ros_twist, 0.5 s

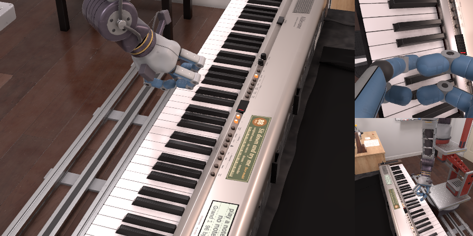R 542 384 151, 38 48 -79, 93 -17 33, 0, tips 0 0 147, 18 11 108, -18 11 108, -18 -11 108. Camera 885 -564 809, -29 75 -59, 94 34 -3

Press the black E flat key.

twist: {linear: {x: 0.008, y: 0.021, z: -0.010}, angular: {x: 0.00, y: 0.00, z: 0.00}}
gripper: {position: 0.000}
thumb: {thumb_x: 0.000, thumb_y: 0.000, thumb_z: 0.000}
index: {index_x: 0.000, index_y: 0.000, index_z: 0.000}
middle: {middle_x: 0.000, middle_y: 0.000, middle_z: 0.000}
ring: {ring_x: 0.000, ring_y: 0.000, ring_z: 0.000}
